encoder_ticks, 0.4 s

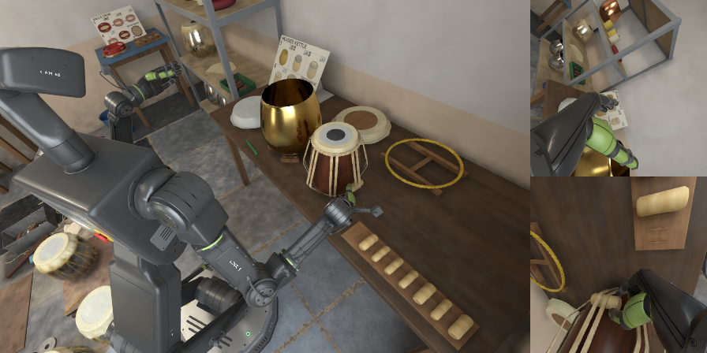R joints -9 19 34 100 44 -63 135, 447 -484 86, 98 15 -14, -11 -18 -98, 11, tips 15 29 124, 15 65 125, 6 45 62, -10 42 56, -22 41 51. L joints 29 28 -8 140 18 -71 126, 492 160 490, 65 -75 11, -76 -63 17, 96, tips 15 12 123, 21 -106 124, 4 -106 125, -13 -107 122, -28 -104 102. Torso joints 422. Base. Camera -114 -544 821, 54 40 -74, 41 -89 -17
1951,2269,2436,3188,2553,1332,3586,11,15,29,124,15,65,125,6,45,62,-10,42,56,-22,41,51,2378,2366,1952,3645,2257,1240,3476,96,15,12,123,21,-106,124,4,-106,125,-13,-107,122,-28,-104,102,422,0,0,2048

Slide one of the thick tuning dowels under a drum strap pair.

1950,2270,2437,3188,2555,1332,3585,9,15,28,124,15,65,125,6,45,62,-10,42,57,-21,41,51,2378,2366,1952,3645,2257,1240,3476,96,15,12,123,21,-106,124,4,-106,125,-13,-107,122,-28,-104,102,422,0,0,2048
